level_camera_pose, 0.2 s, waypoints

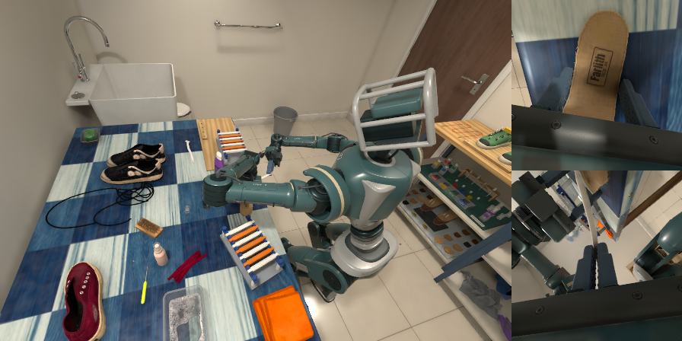R 144 778 803, -20 22 -96, 45 88 11, 5. L 41 839 678, -1 97 -26, -100 0 2, 61. Base. Camera 1594, 7 69 72, 100 -10 0
R536694451480522404545588511005 L510710419499597474400500502061 B500500500

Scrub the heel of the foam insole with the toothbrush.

R537695451479524405545588512000 L510710420499597475400500502055
